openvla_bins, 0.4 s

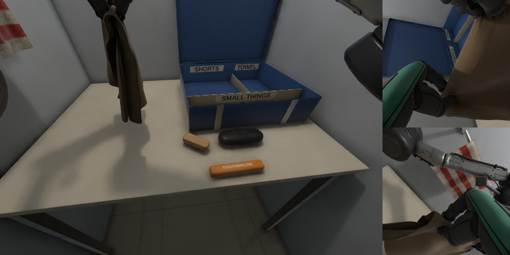R -161 -212 277, -31 49 82, -95 -9 -31, 2, tips 15 32 124, 22 49 125, 6 49 127, -13 49 123, -28 49 110. L -227 -326 406, -18 30 94, -93 26 -26, 1, tips 20 -36 124, 21 -53 126, 8 -51 127, -12 -48 122, -28 -49 109. Base. Head 0 22. Camera 375, 0 -75 -66

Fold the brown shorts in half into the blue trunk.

128 128 128 128 128 128 0 128 128 128 128 128 128 128 128 128 128 128 128 128 128 128 128 128 128 128 128 128 0 128 128 128 128 128 128 128 128 128 128 128 128 128 128 128 155 123 121 128 128
